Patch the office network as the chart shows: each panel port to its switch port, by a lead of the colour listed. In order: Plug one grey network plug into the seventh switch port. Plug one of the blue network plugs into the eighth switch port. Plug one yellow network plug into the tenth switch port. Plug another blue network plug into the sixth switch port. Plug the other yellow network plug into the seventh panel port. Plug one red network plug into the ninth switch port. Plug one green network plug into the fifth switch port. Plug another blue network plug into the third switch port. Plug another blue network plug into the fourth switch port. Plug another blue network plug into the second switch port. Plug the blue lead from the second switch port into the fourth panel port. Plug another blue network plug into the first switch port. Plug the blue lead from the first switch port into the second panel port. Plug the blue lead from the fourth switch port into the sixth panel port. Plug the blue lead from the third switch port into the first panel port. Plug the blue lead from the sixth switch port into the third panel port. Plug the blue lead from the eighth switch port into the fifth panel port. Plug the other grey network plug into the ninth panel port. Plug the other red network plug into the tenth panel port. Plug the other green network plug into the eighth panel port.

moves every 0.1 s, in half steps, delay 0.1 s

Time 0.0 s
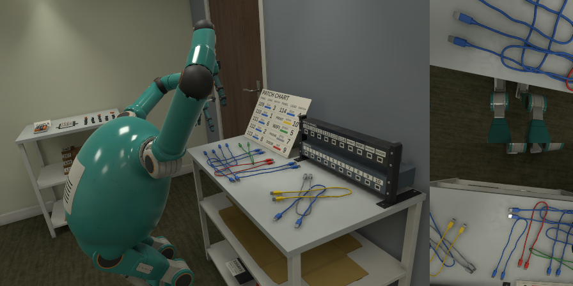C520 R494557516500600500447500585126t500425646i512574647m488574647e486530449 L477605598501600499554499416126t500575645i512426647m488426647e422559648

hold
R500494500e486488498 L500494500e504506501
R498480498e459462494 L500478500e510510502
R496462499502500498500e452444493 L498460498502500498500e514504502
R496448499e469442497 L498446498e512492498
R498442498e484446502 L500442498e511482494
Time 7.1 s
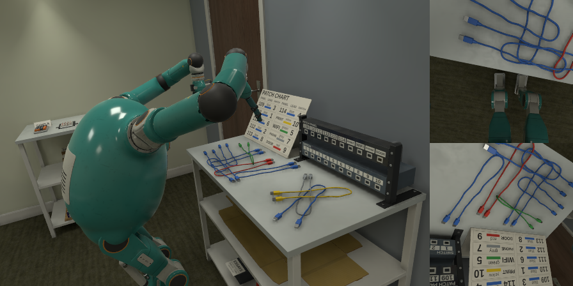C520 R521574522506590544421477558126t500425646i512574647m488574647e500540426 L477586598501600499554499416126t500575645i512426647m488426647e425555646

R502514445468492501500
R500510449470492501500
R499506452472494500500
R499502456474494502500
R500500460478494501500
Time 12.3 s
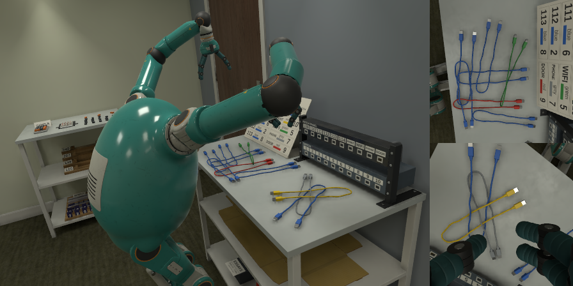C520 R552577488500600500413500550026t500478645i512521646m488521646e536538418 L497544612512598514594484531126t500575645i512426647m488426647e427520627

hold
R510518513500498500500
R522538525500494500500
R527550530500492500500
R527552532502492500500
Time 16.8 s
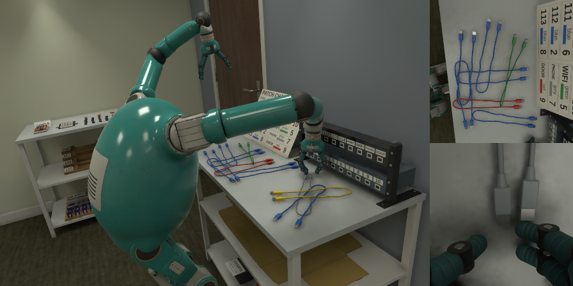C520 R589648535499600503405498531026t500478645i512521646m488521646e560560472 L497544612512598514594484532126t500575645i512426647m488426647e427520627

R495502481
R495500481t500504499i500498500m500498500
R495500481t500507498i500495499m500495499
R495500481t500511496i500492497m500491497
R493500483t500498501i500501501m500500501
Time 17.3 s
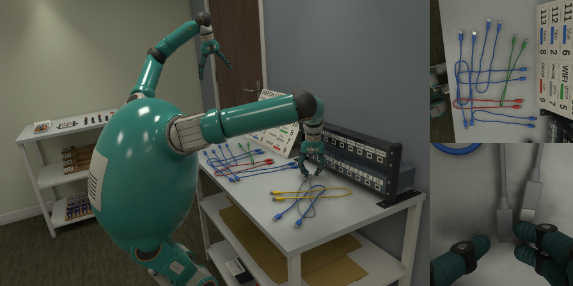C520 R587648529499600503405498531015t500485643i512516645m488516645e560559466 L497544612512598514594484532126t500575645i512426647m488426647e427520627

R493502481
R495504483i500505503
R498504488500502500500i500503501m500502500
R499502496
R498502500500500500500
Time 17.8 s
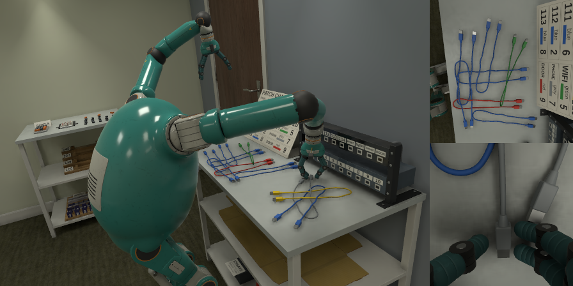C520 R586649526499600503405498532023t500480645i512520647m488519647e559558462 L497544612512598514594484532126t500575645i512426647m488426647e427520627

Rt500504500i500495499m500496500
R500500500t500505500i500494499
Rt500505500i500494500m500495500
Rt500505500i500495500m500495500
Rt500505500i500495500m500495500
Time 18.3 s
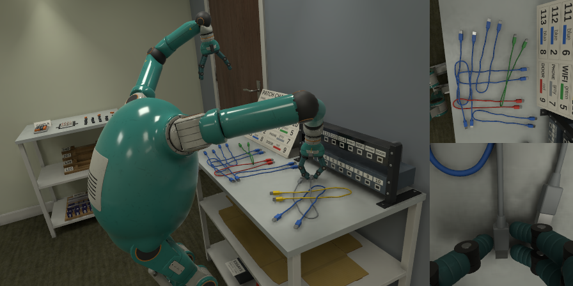C520 R586649526499600503405498532012t500485645i512514647m488514647e559558462 L497544612512598514594484532126t500575645i512426647m488426647e427520627

Rt500501500i500499500m500495500
Rt500506497i500495498m500496498
Rt500519490i500485493m500486493
Rt500530482i500476488m500478488
Rt500532480i500474487m500475487
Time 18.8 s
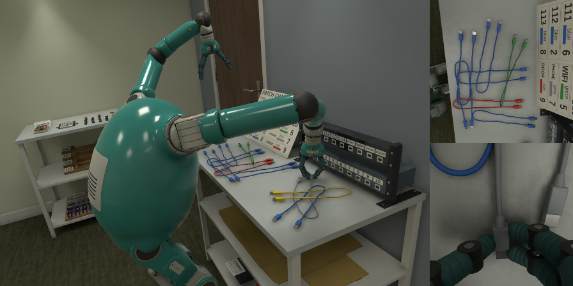C520 R586649526499600503405498532008t500487645i512513646m488512646e559558462 L497544612512598514594484532126t500575645i512426647m488426647e427520627

Rt500530481
Rt500530482
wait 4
R498500500
hold
hold
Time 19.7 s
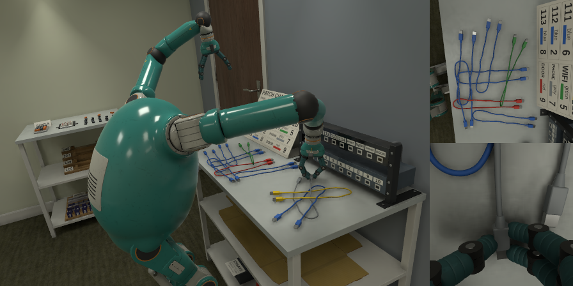C520 R586649526499600503405498532007t500488644i512512646m488512646e559558462 L497544612512598514594484532126t500575645i512426647m488426647e427520627

hold
R515492494
R529486490
R537494488
R537508488
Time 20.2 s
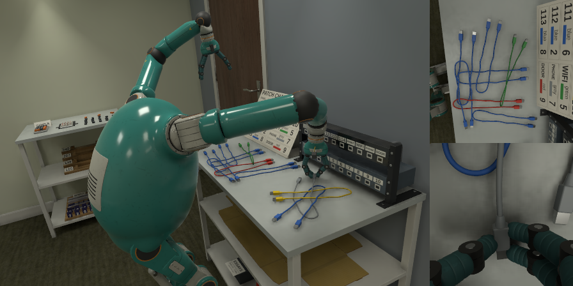C520 R591647524499600503405498532007t500488644i512512646m488512646e559559462 L497544612512598514594484531126t500575645i512426647m488426647e427520627

R523508492
R508502499
hold
hold
Rt500523488i500480491m500481491
Rt500508497i500493498m500493498
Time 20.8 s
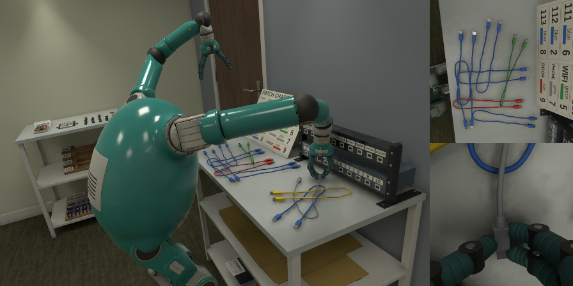C520 R594648523499600503405498532007t500488644i512512646m488512646e560560462 L497544612512598514594484532126t500575645i512426647m488426647e427520627

Rt500499500i500501500m500501500
Rt500498500i500502500m500502500
Rt500497499i500503499m500503499
Rt500497500i500503500m500503500
Ri500503500m500503500
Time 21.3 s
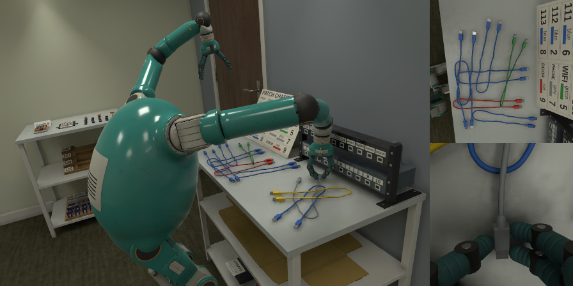C520 R594648523499600503405498532014t500484644i512516646m488515646e560560462 L497544612512598514594484532126t500575645i512426647m488426647e427520627

Rt500499500m500503500
R500498500t500496500i500504500m500504500
R500482500t500496501m500504500
R500464502t500496501e498480498
R501452506e496472501
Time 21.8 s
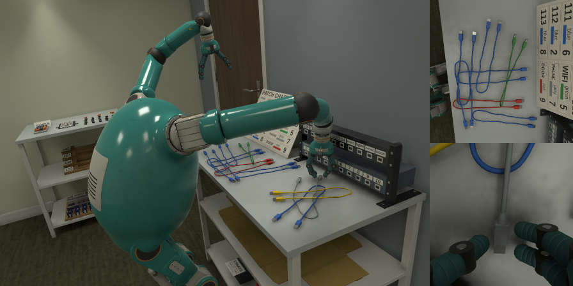C520 R594644523499600503405498532024t500479645i512520646m488520646e559558462 L497544612512598514594484531126t500575645i512426647m488426647e427520627

R500452510
R499468508
R501488504
hold
hold
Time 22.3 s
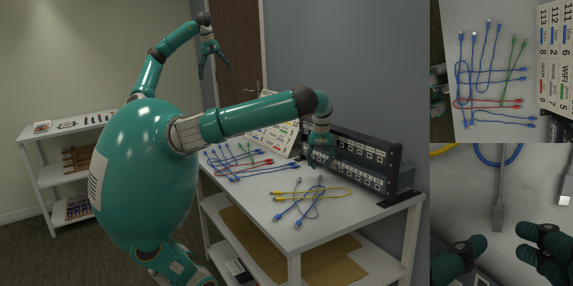C520 R594638525499600503405498532025t500479645i512521647m488521646e559555462 L497544612512598514594484532126t500575645i512426647m488426647e427521627

R499518490500510500500
R499536482500520500500
R499542482500520500500
R499536490500512500500
R499530496500506500500
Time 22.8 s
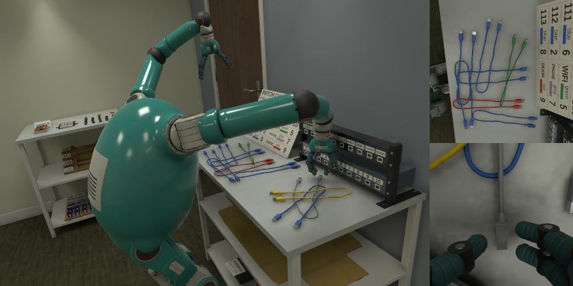C520 R594646521499600503410498544025t500479645i512521647m488521646e559558460 L497544612512598514594484531126t500575645i512426647m488426647e427521627

R500524500
R500516500
hold
hold
Rt500504500i500496500m500497500
Ri500495500m500496500
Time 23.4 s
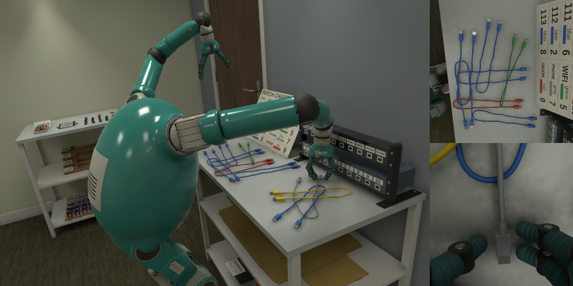C520 R594649521499600503410498544024t500479645i512520647m488520646e560560461 L497544612512598514594484532126t500575645i512426647m488426647e427521627

Rt500505500i500495500m500496500
Rt500505500i500495500m500496500
Rt500504500i500495500m500496500
Rt500505500i500495500m500496500
Rt500499500i500499500m500496500
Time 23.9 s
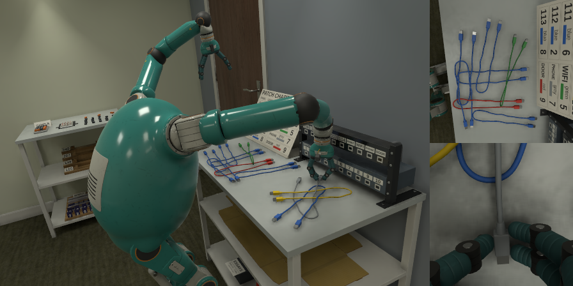C520 R594649521499600503410498544012t500485646i512514647m488515646e560560461 L497544612512598514594484532126t500575645i512426647m488426647e427521627

Rt500501500i500499500m500499500
Rt500513494i500489495m500491496
Rt500526487i500480491m500483492
R500500500t500533480i500473486m500476488
Rt500531480
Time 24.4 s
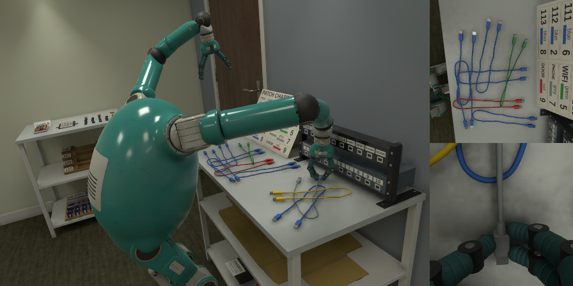C520 R594649521499600503410498544007t500488645i512513646m488513646e560560461 L497544612512598514594484532126t500575645i512426647m488426647e427521627

Rt500530481m500476488
Rt500525486i500477489m500479491
Rt500521489i500480491m500483492
R500496500
R497470496500504500500
R495442491502512500500e493464479
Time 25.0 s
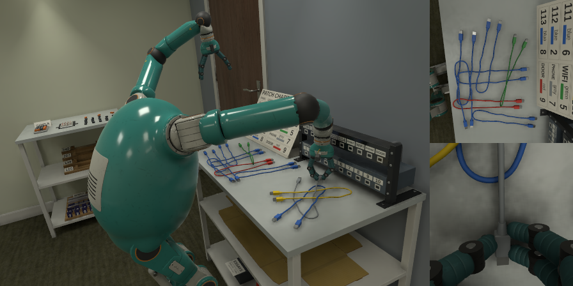C520 R594648521499600503411498545008t500488644i512513647m488513646e559558460 L497544612512598514594484532126t500575645i512426647m488426647e427521627

R497422478506530499500e486450458
R501418464508546499500
R502430445510556499500
R504452431510560499500
R515486423510560497500
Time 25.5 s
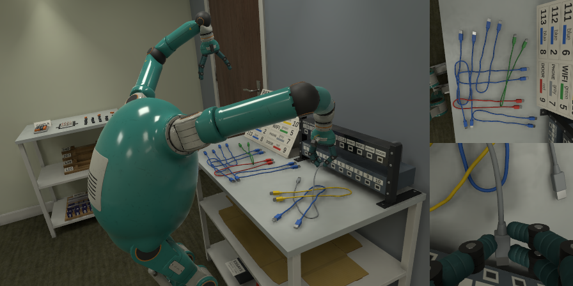C520 R594629512503599510433495574008t500488645i512513647m488513646e553548442 L497544612512598514594484532126t500575645i512426647m488426647e427520627

R526520431508550497500
R537544464504530497500
R545552501e516520528
R545542519t500523488i500478490m500481492e521516545
R541526520500500500500t500522488i500479490m500482492
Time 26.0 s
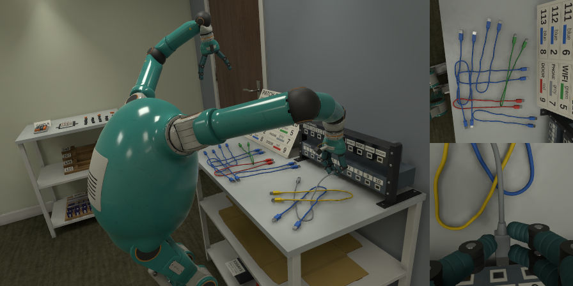C520 R603636502509599513458492590008t500488645i512513647m488513646e554552441 L497544612512598514594484532126t500575645i512426647m488426647e427521627

R524510511t500521489i500480491
hold
hold
hold
R510502500500500502500
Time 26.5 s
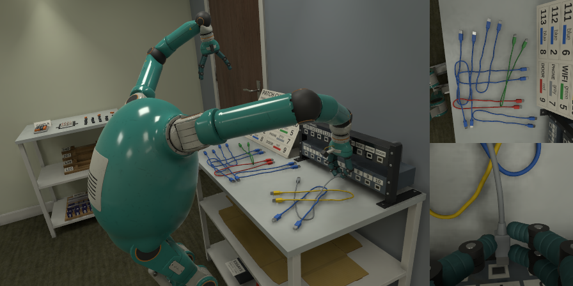C520 R607638504509599513458492590008t500488645i512513647m488513646e555553444 L497544612512598514594484531126t500575645i512426647m488426647e427520627

R518506501501500504500
R519506503501500504500
R515502504
R517498507
R520500509
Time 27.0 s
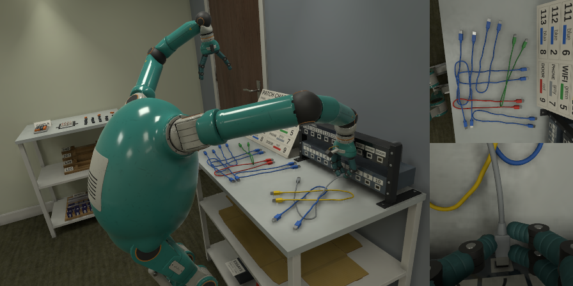C520 R611639504507599513458491591008t500488645i512513647m488513646e557555448 L497544612512598514594484531126t500575645i512426647m488426647e427520627

R520500511t500523488i500478490m500481492
R515500508t500519491i500482493m500485494
R507498505t500506497i500494498m500495498
R500500500t500499500i500501500m500501500
R498500500t500499500
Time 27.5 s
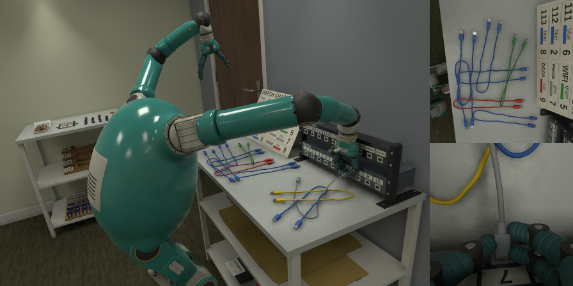C520 R612639505506599513458491591009t500487645i512513647m488513646e557556449 L496544612512598514594484531126t500575645i512426647m488426647e427520627

R496500499m500501500
R496500499
R494500499
R496500499
hold
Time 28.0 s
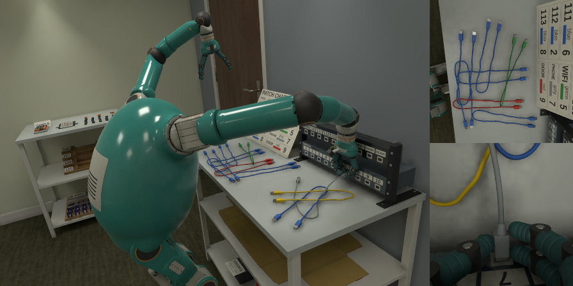C520 R611639505507599513458491591012t500485645i512514647m488515646e557556448 L497544612512598514594484532126t500575645i512426647m488426647e427520627

Rt500502499
Rt500499500i500494499m500496500
hold
Ri500495500m500501500
Rt500512495i500493497m500493497
Rt500525487i500485492m500483492
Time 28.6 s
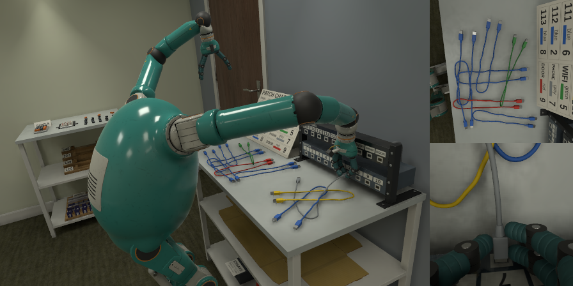C520 R611639505507599513458491590011t500484645i512511647m488513647e557556448 L497544612512598514594484532126t500575645i512426647m488426647e427520627

Rt500532480i500477487m500476487
R507500503t500530482i500476487m500475488
R517498507t500525486i500480490m500480490
R522498511t500522489i500482492m500482492
R522498511t500525486i500480489m500479490
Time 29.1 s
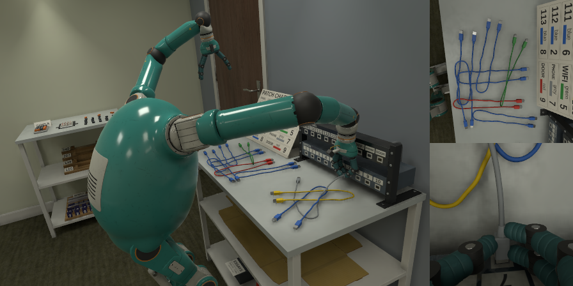C520 R612639505506599512458491591006t500488644i512510646m488512646e557557450 L496543612512598514594484531126t500575645i512426647m488426647e427520627

R511500504t500528484i500477488m500477489
R500498500t500529482i500476487m500476488e497490494
R496498499
R496500499
Rt500524486i500480490m500480490
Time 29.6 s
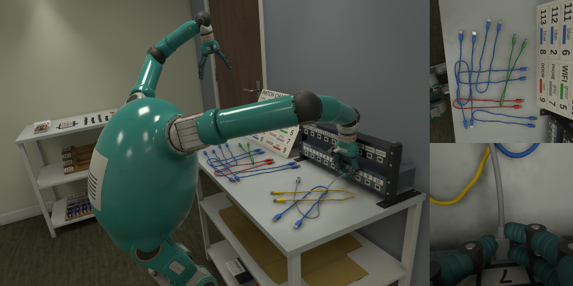C520 R612639505507599513458491590006t500488644i512510646m488512646e557555449 L497544612512598514594484532126t500575645i512426647m488426647e427520627

Rt500522489i500482492m500482492
Rt500525486i500480490m500479490
Rt500522488i500482491m500481492
Rt500511495i500493496m500491496
Rt500497500i500504500m500502500
Rt500492502i500509501m500506501
Rt500491502i500509501m500507501
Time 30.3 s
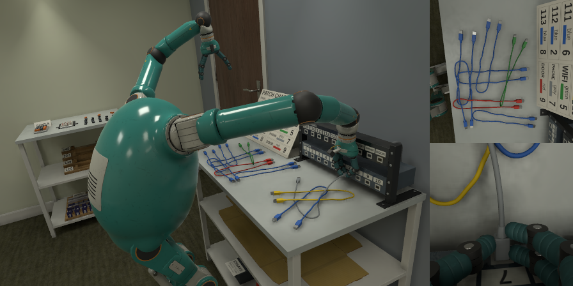C520 R612639505507599513458491590013t500485644i512514646m488515646e557555449 L497544612512598514594484532126t500575645i512426647m488426647e427520627

hold
Rt500498500i500502500m500502500
hold
Rt500501500
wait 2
R487474496498510500500t500498500i500502500m500502500
R474450488498524500500
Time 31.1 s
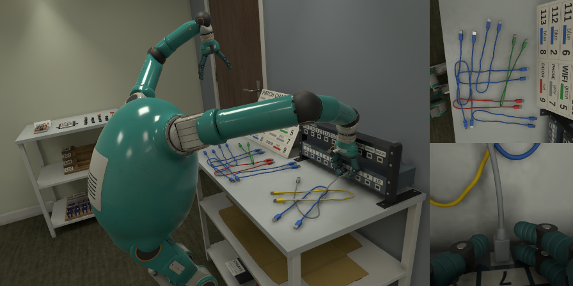C520 R612639505507599513459491591023t500480646i512519647m488519647e556554448 L497544612512598514594484532126t500575645i512426647m488426647e427520627

R456448478498546502500
R442464466496566503500
R439478457496576503500e472470448
R440490450499580504500e472480448
R441498444499580504500e470486446
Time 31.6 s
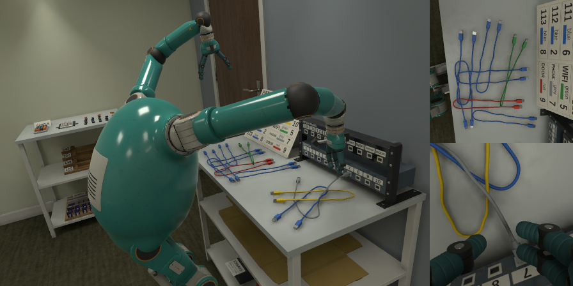C520 R598628496511599506511492599026t500478646i512521647m488521647e549546434 L497544612512598514594484532126t500575645i512426647m488426647e427520627

R440500440499580504500
R442500440499578504500
R442502440499578504500
R443502442499578504500
R443502442501580504500
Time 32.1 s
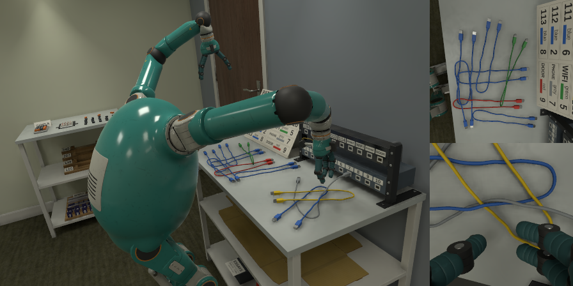C520 R582628480510600498575494565027t500478646i512521647m488521647e540547418 L497544612512598514594484532126t500575645i512426647m488426647e427520627

R443502442501578504500
R442504440501578504500
R443504442503578504500
R445506442503580504500
R445512442503580504500e440526450
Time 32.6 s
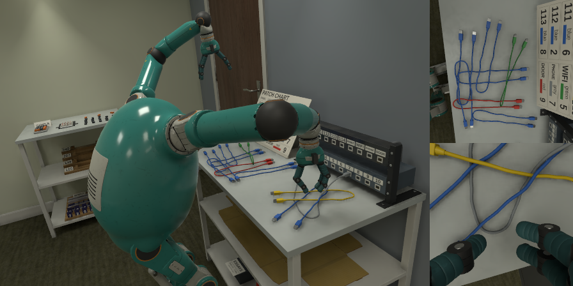C520 R566629464504600495600495497027t500478646i512521647m488521647e526551403 L497544612512598514594484532126t500575645i512426647m488426647e427520627

R445518444503578504500e434530449
R448526447502578502500e435526457
R454532452502572502500e440518467
R471522470500546502500
R491508491
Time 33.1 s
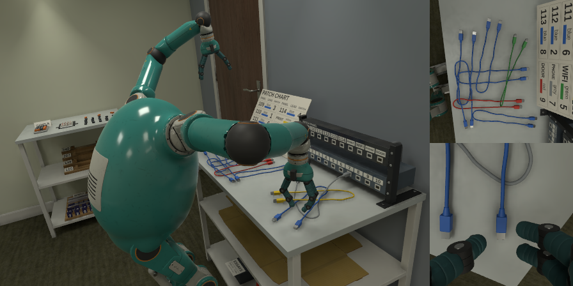C520 R553636450500600497575498434027t500478646i512521647m488521647e510557393 L497544612512598514594484531126t500575645i512426647m488426647e427521627

hold
hold
R505522503500496500500
R507544507500492500500
R507550507500492500500
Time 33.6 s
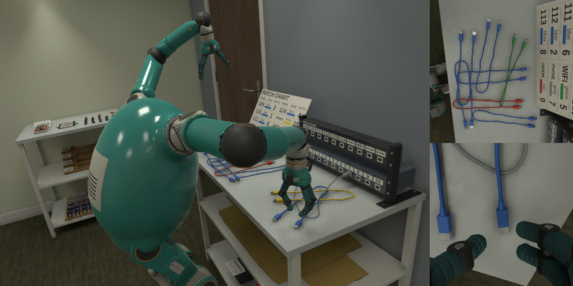C520 R553638450500600497574498433027t500478646i512521647m488521647e512556394 L497544612512598514594484532126t500575645i512426647m488426647e427520627

R507544505500494500500
R505536503e529482520
R500528502e525482520
R500516500
R500506500
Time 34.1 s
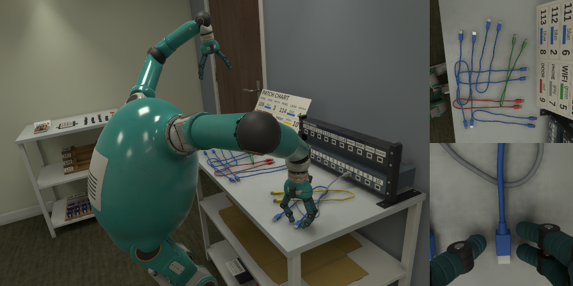C520 R554649451499600496577498436026t500478645i512521646m488521647e520552399 L497544612512598514594484531126t500575645i512426647m488426647e427521627

Rt500505500i500496500m500495500
hold
Rm500495500
Rt500505500i500496500m500495500
Ri500496500m500495500
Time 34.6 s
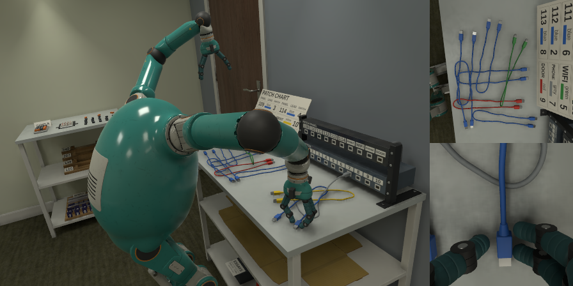C520 R554649451500600497577498436019t500481645i512518646m488516647e520552399 L497544612512598514594484532126t500575645i512426647m488426647e427521627

Rt500505500i500496500m500495500
Rt500505500i500496500m500495500
Ri500496500m500494500
Rt500499500i500496500m500499499
Ri500495500m500500499
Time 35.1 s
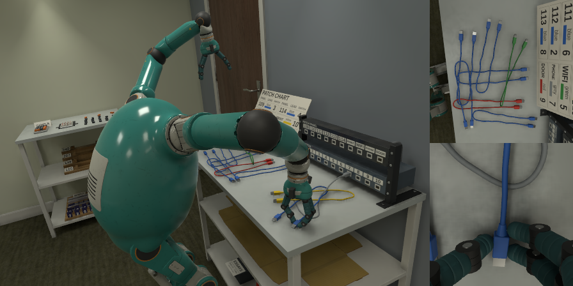C520 R554649452500600497577498436011t500485646i512513646m488511647e520552399 L496544612512598514594484532126t500575645i512426647m488426647e427521627

Rt500507498i500497499m500494498
Rt500520491i500488494m500484493
Rt500531483i500480489m500475488
Rt500533480i500477488m500473486
Ri500477488
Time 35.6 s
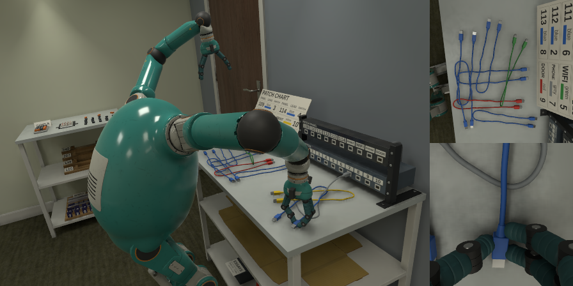C520 R554649451500600497577498436006t500487644i512510646m488510646e520552399 L497544612512598514594484532126t500575645i512426647m488426647e427521627

hold
hold
R502474500498492500500
R506444501498480500500
R509432509500460500500
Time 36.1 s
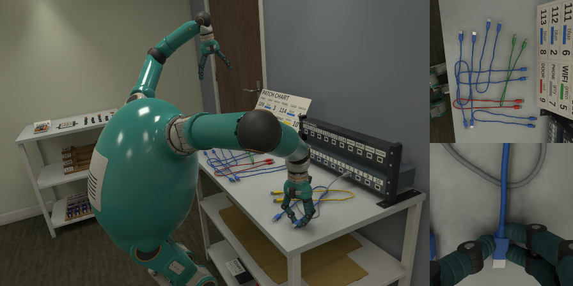C520 R554645451500600496580498440006t500487644i512510646m488510647e518552398 L497544612512598514594484532126t500575645i512426647m488426647e427521627

R514434514500440500500
R516438514498434500500e500506500
R519442515498432500500e502506498
R520448515498432500500
R521454517498434500500
